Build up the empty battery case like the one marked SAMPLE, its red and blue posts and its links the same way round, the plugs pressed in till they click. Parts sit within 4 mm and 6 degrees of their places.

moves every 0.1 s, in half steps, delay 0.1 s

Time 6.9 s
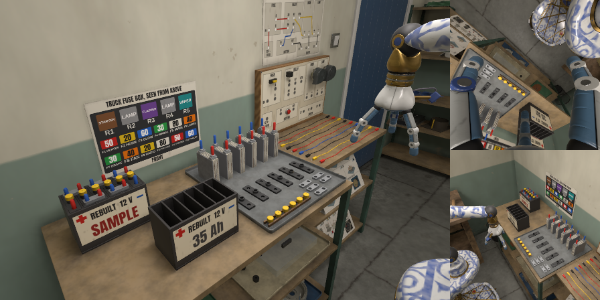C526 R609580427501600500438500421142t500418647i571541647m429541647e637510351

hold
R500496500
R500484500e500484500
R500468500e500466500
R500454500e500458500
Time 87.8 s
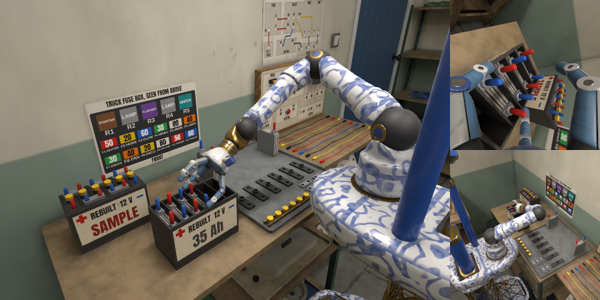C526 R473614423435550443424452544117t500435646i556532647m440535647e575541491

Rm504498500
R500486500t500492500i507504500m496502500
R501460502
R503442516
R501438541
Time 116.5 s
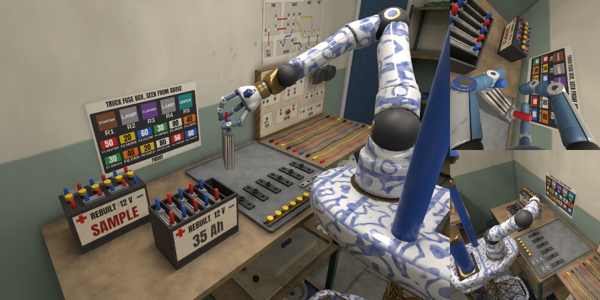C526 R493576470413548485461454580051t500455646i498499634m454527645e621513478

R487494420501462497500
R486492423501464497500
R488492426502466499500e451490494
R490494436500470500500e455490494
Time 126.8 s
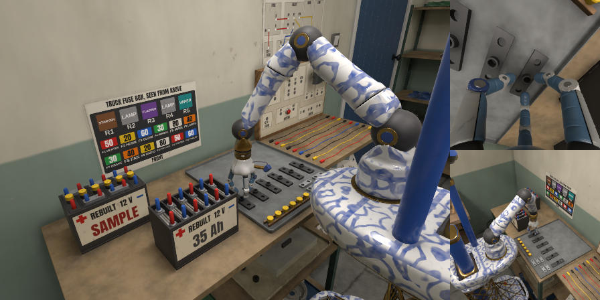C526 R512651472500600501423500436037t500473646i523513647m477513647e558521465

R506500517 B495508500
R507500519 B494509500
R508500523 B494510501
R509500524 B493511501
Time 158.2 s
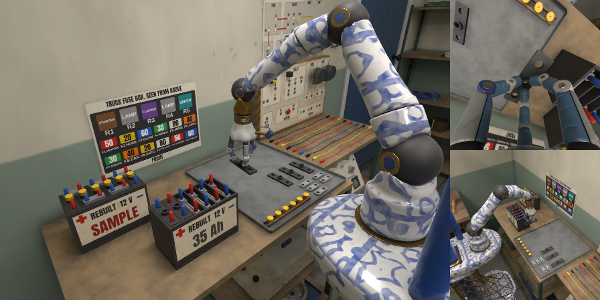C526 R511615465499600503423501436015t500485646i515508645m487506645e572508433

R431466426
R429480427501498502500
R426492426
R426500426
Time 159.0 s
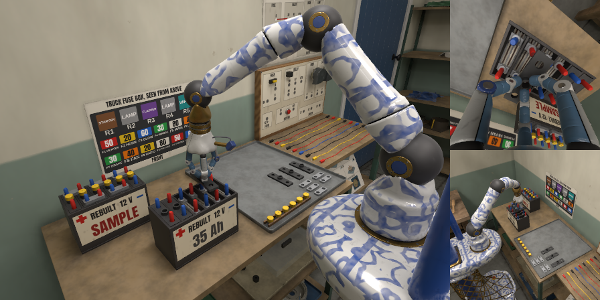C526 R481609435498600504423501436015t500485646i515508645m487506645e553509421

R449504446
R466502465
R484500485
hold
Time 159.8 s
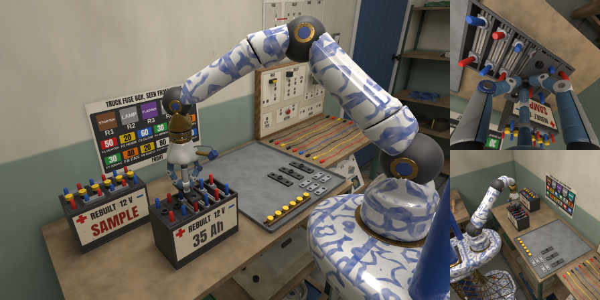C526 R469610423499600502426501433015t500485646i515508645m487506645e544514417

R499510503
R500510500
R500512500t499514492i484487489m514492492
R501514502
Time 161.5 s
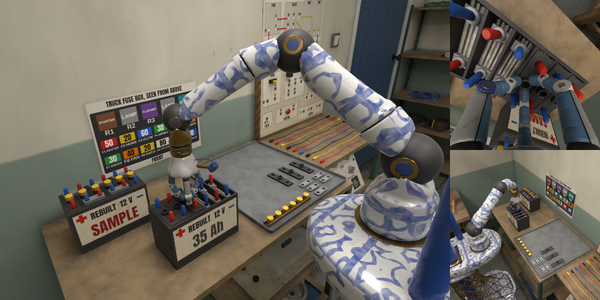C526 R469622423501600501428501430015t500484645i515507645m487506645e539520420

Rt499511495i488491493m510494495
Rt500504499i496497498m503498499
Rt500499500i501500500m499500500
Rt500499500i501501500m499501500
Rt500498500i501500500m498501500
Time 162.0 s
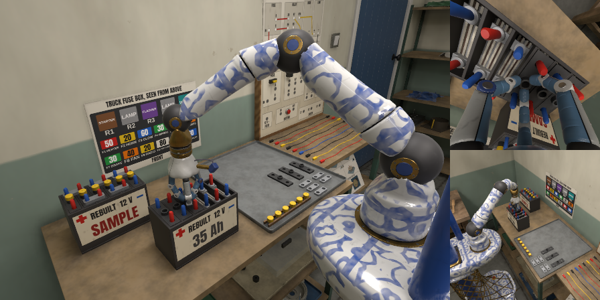C526 R469622423501600501428501430017t500484646i516508645m487506645e539520420

Rt500497500i502501500m498501500
Rt500493500i505502500m494503500
Rt500491501i507504501m492505501
Rt500490501i507505501m491506501
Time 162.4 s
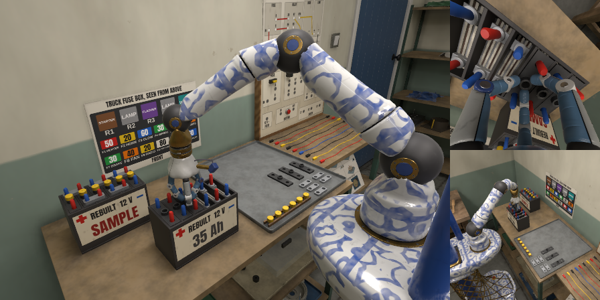C526 R469622423501600501428501430021t500482645i518509645m484507645e539520420

Rt500494501i507505502m493506502
R500500500t500499501i506505502m494506502
R500486500t500502500
R500468500t500502500
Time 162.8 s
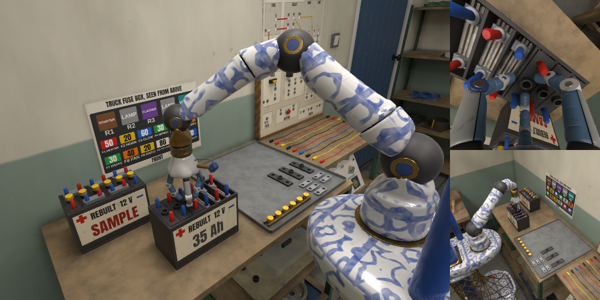C526 R469621423501600501428501430039t500473647i525514646m477514646e540520420

R502454499i498499500m501499500
R502452499499500503500i496497500m503497500
R500470500
Ri497498500
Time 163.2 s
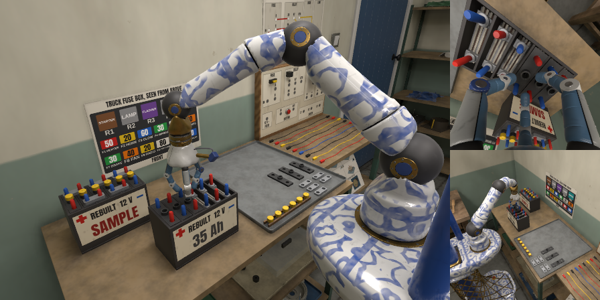C526 R469613423500600501428500430039t500475646i525514647m476514647e543516419

hold
hold
R520498519t500499500i501501500m499501500
R542498542e535486523
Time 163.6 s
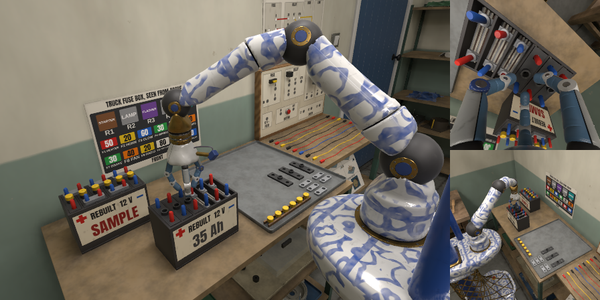C526 R469612423500600500428500430035t500475647i522513647m478513647e543516419

R561498560500502500500
R572498570
R576498573499502498500
R575496576
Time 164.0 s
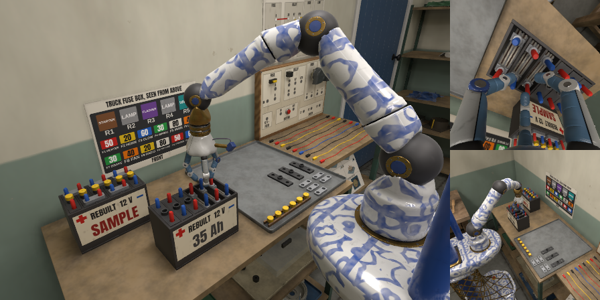C526 R481612435499600501428500431037t500474647i523513647m477514647e552511424

R575498578500502500500
R576500575
R574508574502502499500
R573518572501502497500
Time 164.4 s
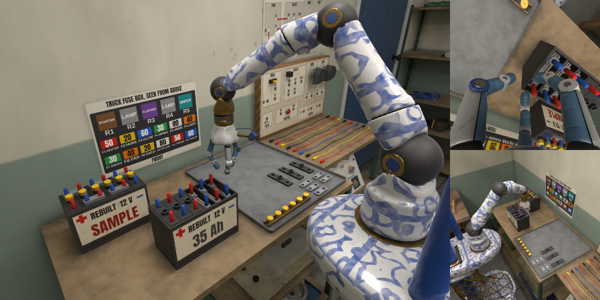C526 R499611453499600500427500432038t500474647i523514647m477514647e564508428

R569530569499502498500
R569542567
R566548567502502499500
R566550567502504499500
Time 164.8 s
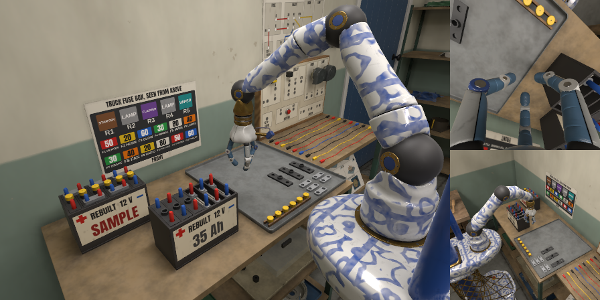C526 R515619468500600500426500433038t500474647i523514647m477514647e572509434

R563552566
R565552565
R565552565
R565552565503502501500
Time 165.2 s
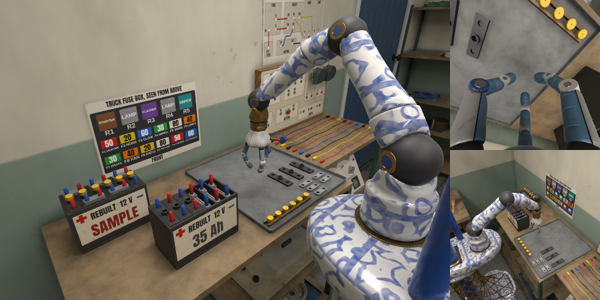C526 R529630483500600500425500434038t500474647i523514647m477514647e577515442

R563552566e535542539
R564552563500502500500
R565552565500504500500
R562550564
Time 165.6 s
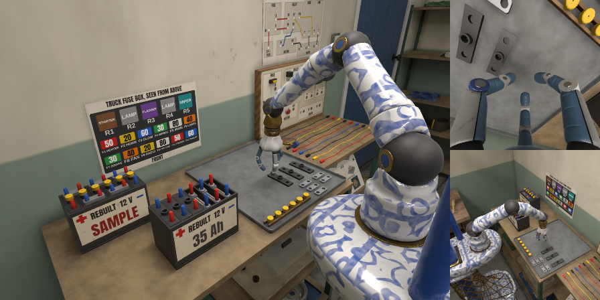C526 R543642496500600499424500435038t500474647i523514647m477514647e585525451

R553542553
R540532539
R523516520
hold
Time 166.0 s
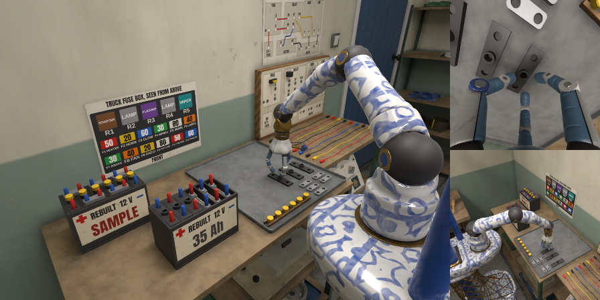C526 R554651507500600499423500436038t500474647i523514647m477514647e590535457

hold
hold
hold
R500500500
R500508500
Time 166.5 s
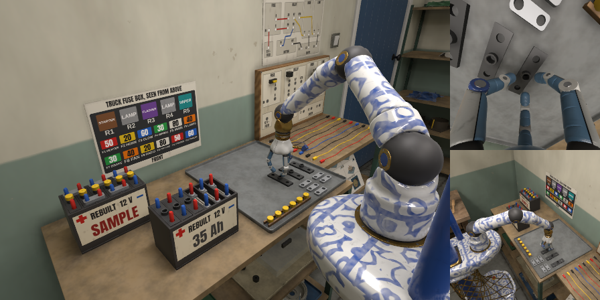C526 R554651507500600500423500436038t500474647i523514647m477514647e591535457

R502524499
R503534497
R501532497
R500522500
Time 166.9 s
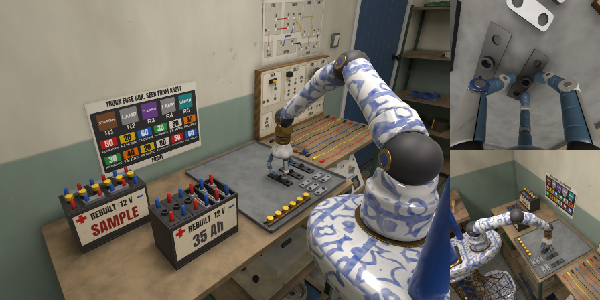C526 R554656507500600500424500436038t500474647i523514647m477514647e590538458

R500510500
hold
hold
Rt500505500i495498500m505497500
Rt500511500i491495500m510494500
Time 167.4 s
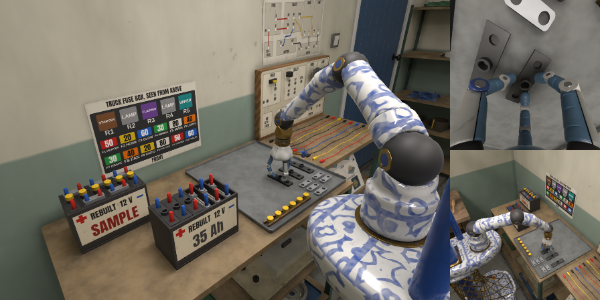C526 R554657507500600500424500436037t500474647i523513646m477513647e590539459

Rt500512500i490494500m510494500
Rt500511500i490494500m511494500
R503506501t500501500i496498500m504498500
Rt500504498i497498498m504498498
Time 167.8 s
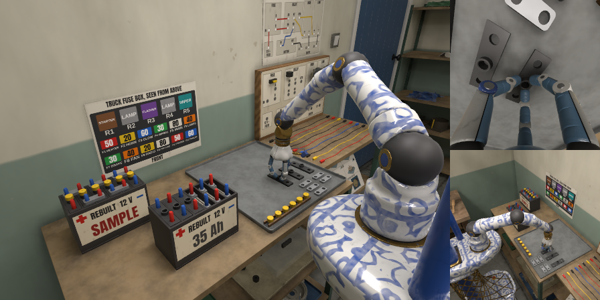C526 R554657507500600500424500436018t500484648i515509647m485509647e590539459

Rt500510494i489494493m511493493
Rt500516491i482490488m518489488
Rt500517491i481489488m519488488
hold
R502502499
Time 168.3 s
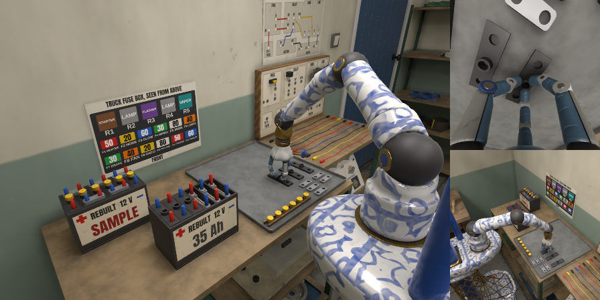C526 R554658507500600500424500436015t500485646i514508645m486508646e590539459

R502498499
R502492499
R500484500
R500476500
R500470500
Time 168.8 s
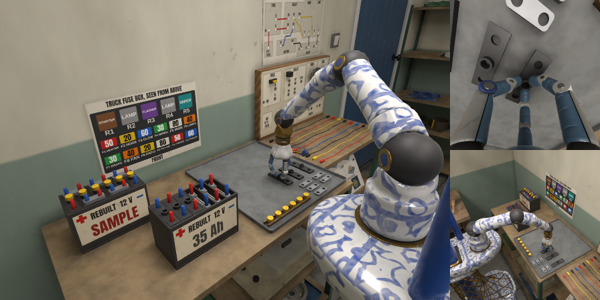C526 R554655507500600500423500436015t500485646i514508645m486508646e590538458

R498458496
R494448492
R480440481
R459440459500500500500
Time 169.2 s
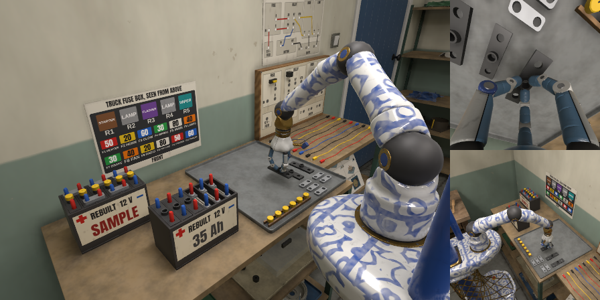C526 R553646505500600501423500436015t500485646i514508645m486508646e591532456

R445442444
R438446438500500500500
R438452436
R437454434
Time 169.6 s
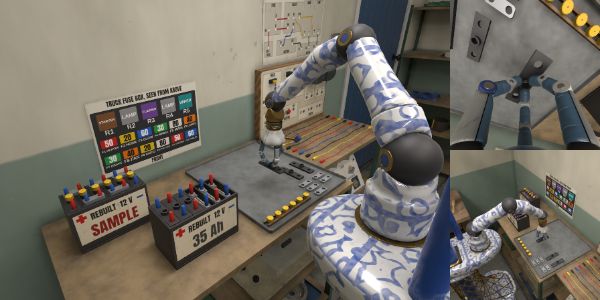C526 R541633494500600502423501436015t500485646i514508645m486508646e586521448

R435454435500500500500
R435452435501500502500
R437454434
R437454434
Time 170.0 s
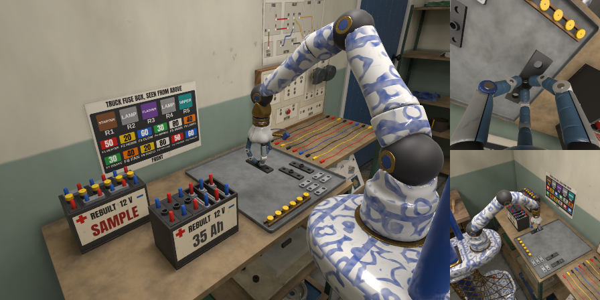C526 R527623479499600503423501436015t500485646i514508645m486508646e580512440

R436454437
R435454435
R434460433i482489489m519490489e478486472
R433466432501500502500e476490476
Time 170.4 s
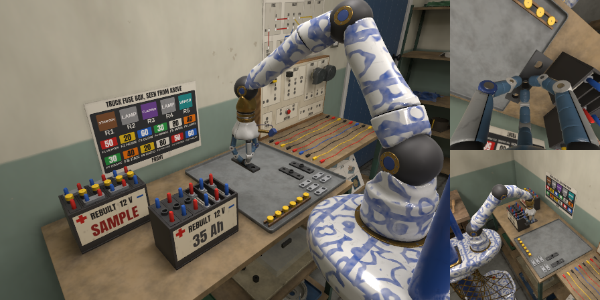C526 R513613465499600503423501436015t500485646i514508645m486508646e574506431

R432474430
R429482427
R430492429
R430500429
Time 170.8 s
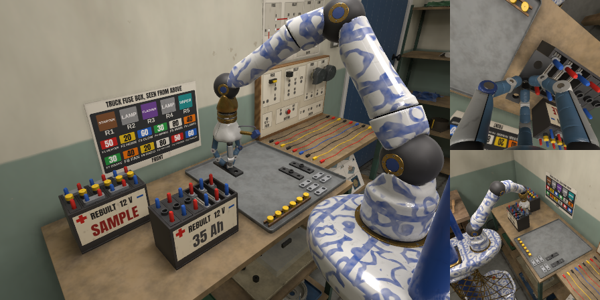C526 R498609450498600503423501436015t500485646i514508645m486508646e567505426

R429504427501500502500
R429506427
R438506436
R450506448
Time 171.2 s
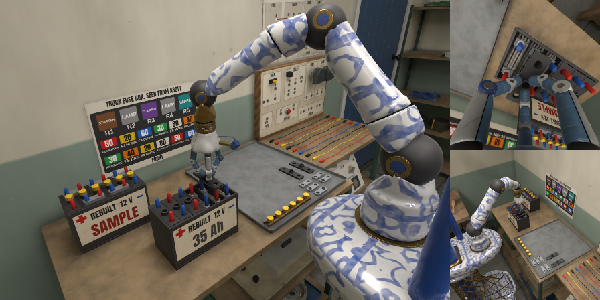C526 R482609434498600504423501436015t500485646i514508645m487508646e556508422

R466502465
R487500486501500502500
hold
hold
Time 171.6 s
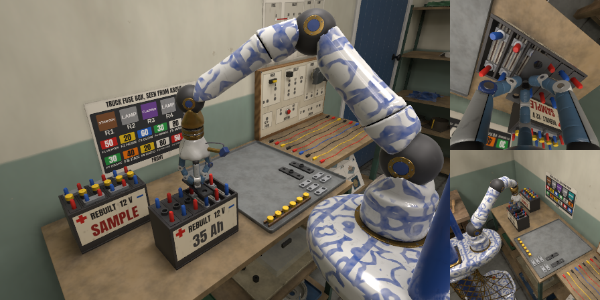C526 R476610428498600504423501436015t500485646i514508645m487508646e550510419

hold
R502498504497498499500
R503498505496498495500
R503502505
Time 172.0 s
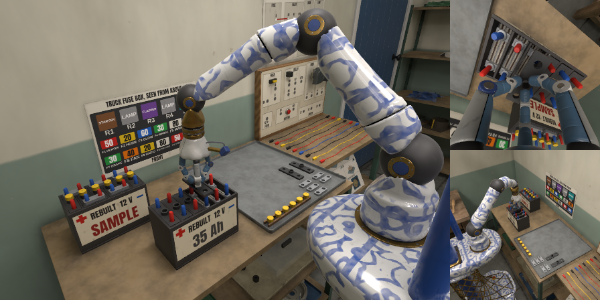C526 R476610429498600503424501436015t500485646i514508645m487508646e550510420

R501508502
R500510500
R500512500
R500514500
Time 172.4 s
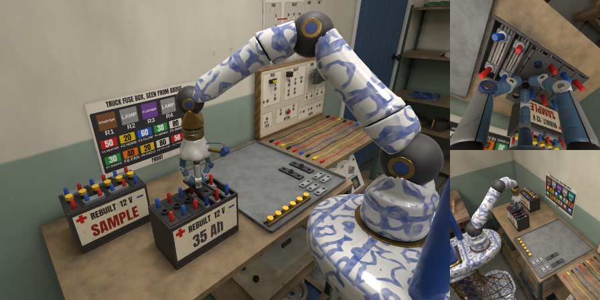C526 R477612429500600502424501435015t500485646i514508645m487508646e549512421

R500514500
R500508500
hold
hold
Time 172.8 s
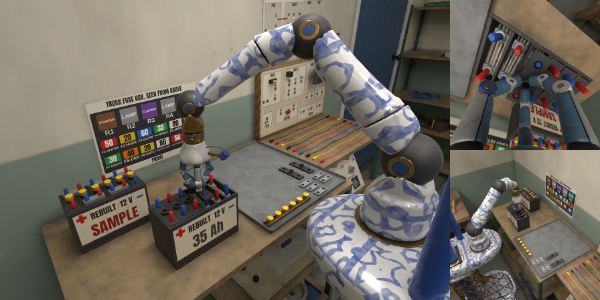C526 R476614429499600502424501435015t500485646i514508645m487508646e548513421

R500512500
R500524500
R500526500
R500522500
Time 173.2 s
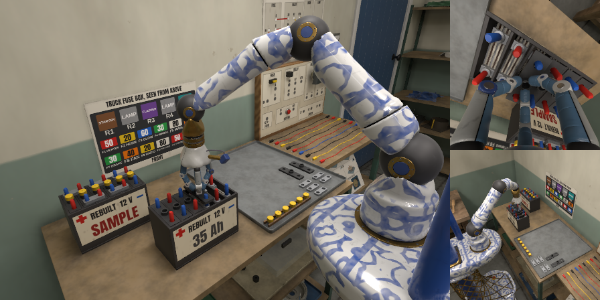C526 R476618429500600502424501435015t500485646i514508645m487508646e547514421

R502518499
R502514499
R500508500
hold
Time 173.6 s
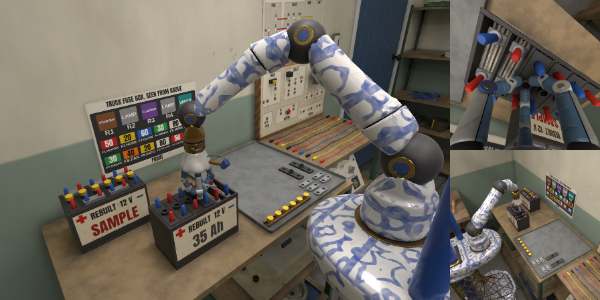C526 R477621429499600503424501435015t500485646i514508645m487508646e546515422

hold
Rt500512495i486493493m514491492
Rt500504498i495497498m505497498
Rt500499500i501500500m499500500
Rt500499500i501500500m499501500
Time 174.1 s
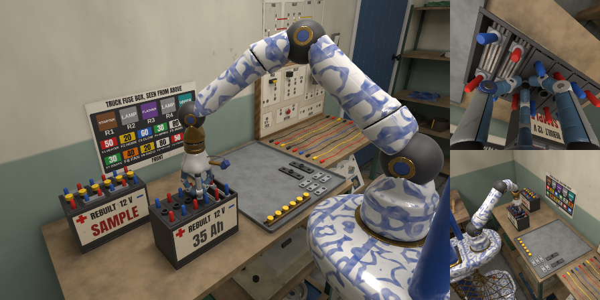C526 R477621429499600502424501435016t500485646i514508646m486508646e546516422

Rt500498500i502501500m499501500
Rt500497500i502501500m498501500
Rt500492500i505503500m495503500
Rt500490500i507504500m494503500
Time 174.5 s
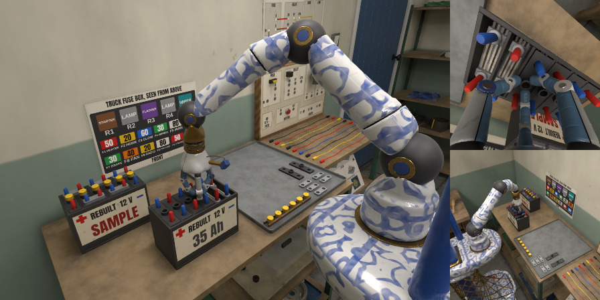C526 R477621429499600502424501435020t500483646i516509646m484510646e546516422

Ri507504500
Rt500497500i507504501m496502500
R500498500
R500484500t500501500
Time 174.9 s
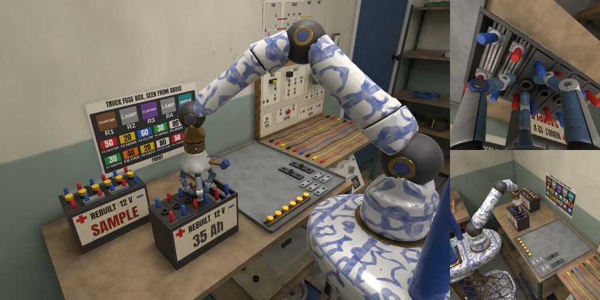C526 R477621429499600502424501435035t500474646i522513646m479512646e546516422

R500468500
R500456500497500499500i498499500
R500454500495500498500i497498500m501500500
R500470500
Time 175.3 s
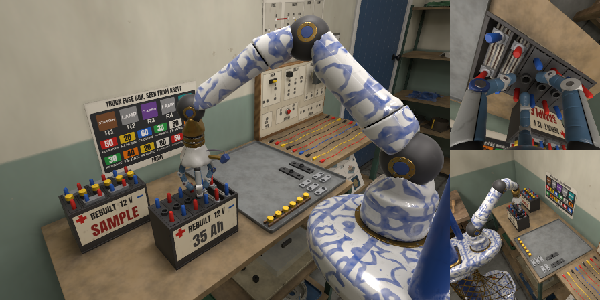C526 R477615429500600502424501435038t500474646i525514646m478513646e548513421

Ri498499500
R500498500
hold
R503500503t500499500i501501500m498500500
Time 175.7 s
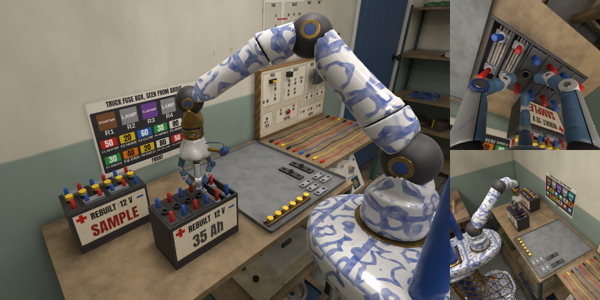C526 R477612429500600500424500436035t500474646i522513646m478513646e549512421

R520500519
R538498540
R557496557
R568498566
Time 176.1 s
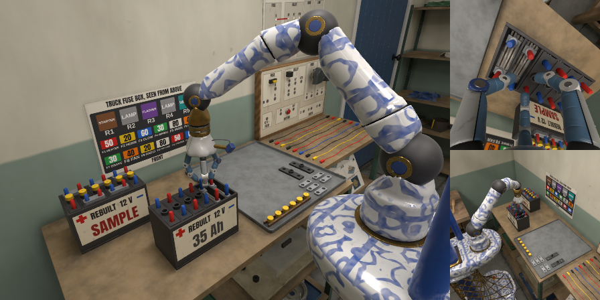C526 R482611435500600500424500435038t500474646i523514646m477513646e552511423

R572498570
R573498572e552488522
R574504574e551492525
R573512572502500499500e544498524
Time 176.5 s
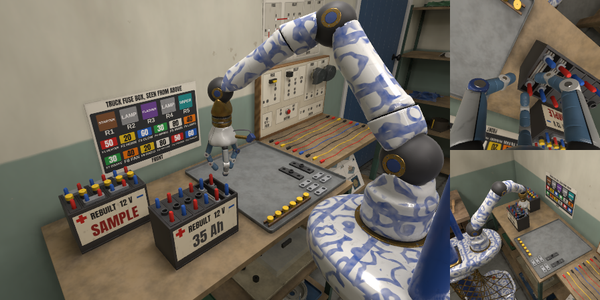C526 R498611450500600500424500435038t500474646i523514646m477513646e563507427

R569520569
R569528569
R569536567
R566540567
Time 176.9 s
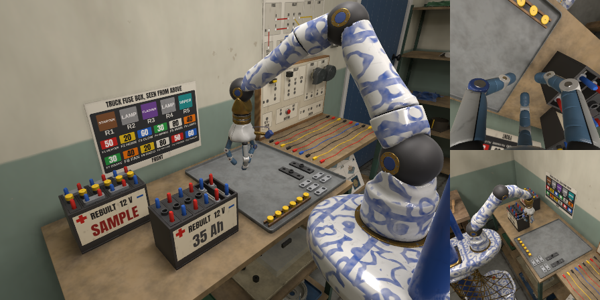C526 R512615464500600500424500435038t500474646i523514646m477513646e572508433

R566542567
R566542567
R568542566
R568540566
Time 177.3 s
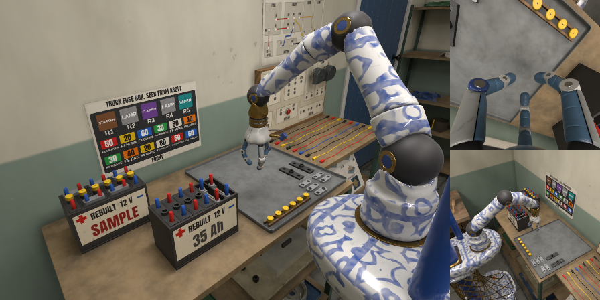C526 R528626480500600500424500435038t500474646i523514646m477513646e579513440

R565540565
R565542565
R566542567
R566540567
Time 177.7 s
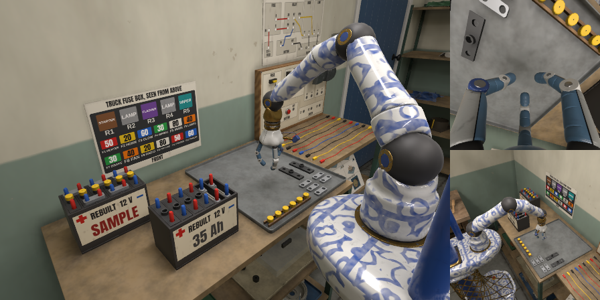C526 R541634492500600500424500435038t500474646i523514646m477513646e585520448

R566540567503502501500
R567540564
R567542564
R564540563
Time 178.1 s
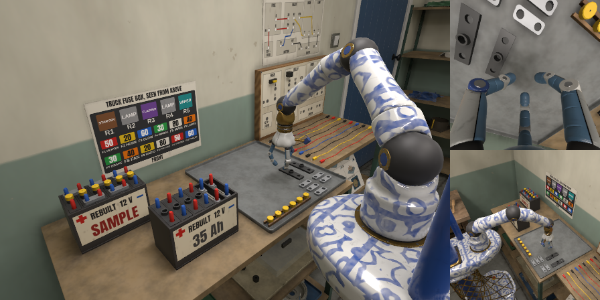C526 R557644508500600500423500436038t500474646i523514646m477513646e592530454

R553532553
R540524539
R521512521
hold
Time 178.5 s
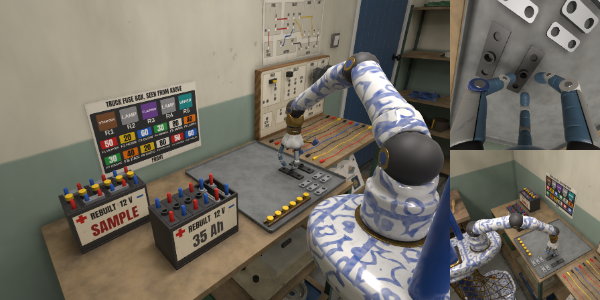C526 R568651519500600500423500436038t500473646i523514646m477513646e598540459

R500500500
hold
R500502500
R501516497
